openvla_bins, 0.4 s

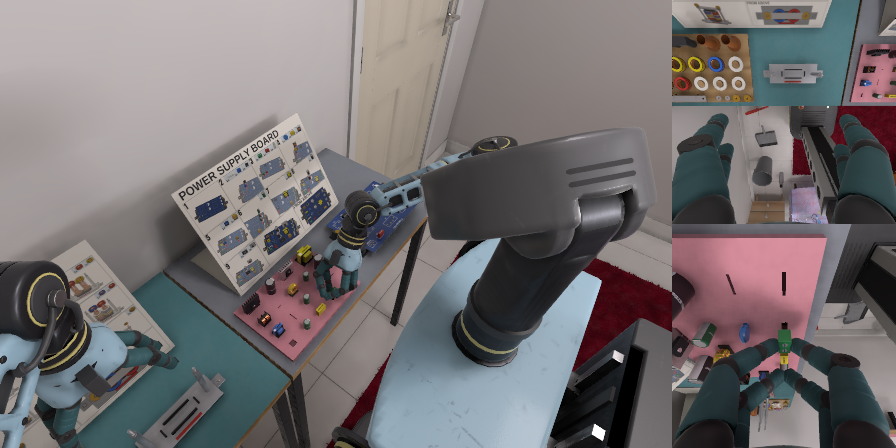R -14 162 888, -32 88 34, 80 45 -40, 8, tips 19 -11 130, 19 13 131, -19 6 128, -19 -6 129. L -277 214 471, -2 68 73, 61 -57 55, 112, tips 19 66 131, 19 -66 131, -19 -66 131, -19 66 131. Base. Camera 814, 2 -68 -73

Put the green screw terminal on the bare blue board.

135 104 118 128 128 128 0 128 128 128 128 128 128 128 128 128 128 128 128 128 128 128 128 128 128 255 128 128 128 128 128 128 128 128 128 128 128 128 128 128 128
